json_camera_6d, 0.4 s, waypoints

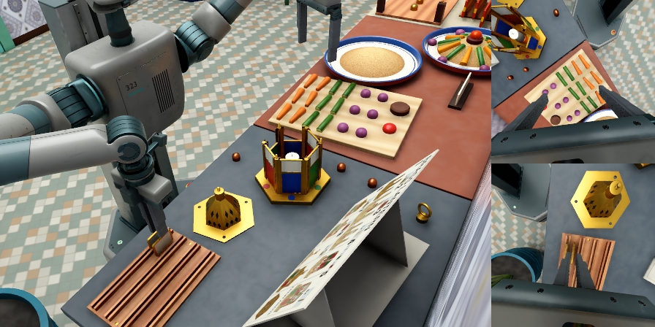R -198 146 937, 8 74 67, 83 33 -46, 14. L 198 -325 1159, 8 73 67, -48 -56 67, 128. Base. Camera 794, -8 -74 -67
{"right": {"position": [-0.198, 0.146, 0.937], "rotation": [0.558, -0.593, 0.581, 0.826, 0.325, -0.461], "gripper": 0.014}, "left": {"position": [0.198, -0.325, 1.159], "rotation": [-0.873, 0.377, -0.309, -0.481, -0.564, 0.671], "gripper": 0.128}, "base": [0.000, 0.000, 0.000]}

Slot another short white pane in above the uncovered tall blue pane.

{"right": {"position": [-0.193, 0.176, 0.961], "rotation": [0.557, -0.592, 0.582, 0.827, 0.330, -0.456], "gripper": 0.014}, "left": {"position": [0.199, -0.325, 1.159], "rotation": [-0.873, 0.377, -0.309, -0.481, -0.564, 0.671], "gripper": 0.128}, "base": [0.000, 0.000, 0.000]}
